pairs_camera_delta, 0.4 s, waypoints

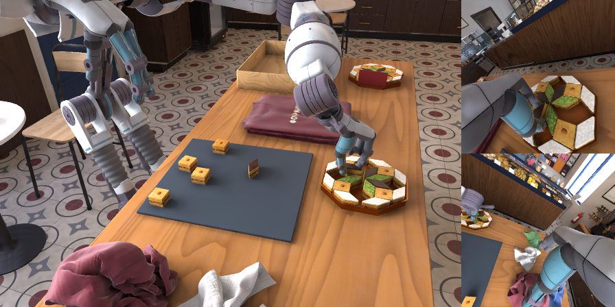R -198 -127 668, 5 84 54, 79 30 -53, 119, tips 21 -14 152, 30 130 154, 6 130 155. L 324 34 1026, 5 84 54, -92 25 -30, 14, tips 21 -33 153, 23 -81 155, 9 -54 81. Base. Camera 652, -5 -84 -54

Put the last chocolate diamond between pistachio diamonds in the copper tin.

R: position x=+0 y=+0 z=+0 | L: position x=+0 y=+0 z=+0 rotation rx=+0.3 ry=+0.2 rz=-0.3 grip=+4 thumb thumb_x=+0 thumb_y=+3 thumb_z=+0 index index_x=-1 index_y=-3 index_z=+0 middle middle_x=+0 middle_y=+0 middle_z=+3 | base forward=+0 left=+0 turn_left=+0.0
